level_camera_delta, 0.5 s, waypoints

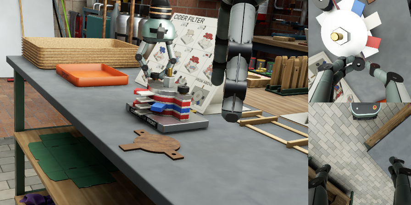R 88 87 400, 0 100 0, 15 0 99, 126, tips 0 -75 146, 12 74 147, -12 74 147. L 20 202 1043, 0 100 0, -100 0 -1, 21, tips 0 19 145, 12 -18 146, -12 -20 146. Base. Camera 317, 2 27 96, 100 -9 0

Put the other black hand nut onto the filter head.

R500500500500500500500i500500500m500500500 L500500501500630500486t500496499i500503499m500503499 B500500500
